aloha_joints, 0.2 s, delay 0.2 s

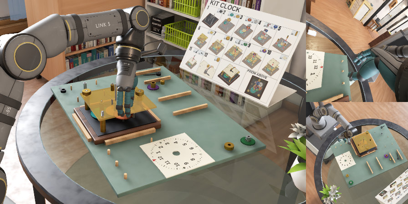R joints -23 34 -32 65 -4 115 144, 451 -31 169, 2 -1 -100, -90 -44 -2, 33, tips 12 16 104, 20 62 106, 5 63 105. Torso joints 229. Base. Camera -150 -593 649, 68 55 -49, 64 -77 3
[-0.397, 0.597, -0.552, 1.128, -0.064, 2.011, 2.520, 0.41, 0.012, 0.016, 0.104, 0.020, 0.062, 0.106, 0.005, 0.063, 0.105, 0.229, 0.000, 0.000, 0.000]

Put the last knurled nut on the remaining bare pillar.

[-0.397, 0.598, -0.552, 1.126, -0.063, 2.012, 2.520, 0.42, 0.012, 0.015, 0.104, 0.020, 0.062, 0.105, 0.005, 0.062, 0.105, 0.229, 0.008, -0.111, 0.142]
